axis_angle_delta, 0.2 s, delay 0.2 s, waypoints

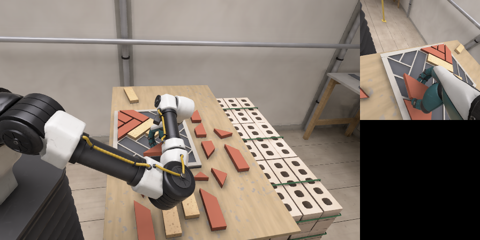R 373 -382 977, -21 -6 -97, 58 80 -18, 44, tips 15 17 124, 23 76 125, 6 76 125, -10 43 56, -22 41 51. Base. Camera -340 -507 1616, 82 6 -57, 13 -99 8

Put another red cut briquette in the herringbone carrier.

position: -1.6 1.8 -0.4; rotation: -0.02 0.02 1.00 9.8; gripper: 2.9; thumb: 0.3 3.5 -1.0; index: -0.2 -1.8 -0.4; middle: -0.1 -1.7 -0.5; ring: 0.0 0.0 0.0; little: 0.1 -0.1 0.1
base: 0.0 0.0 0.0
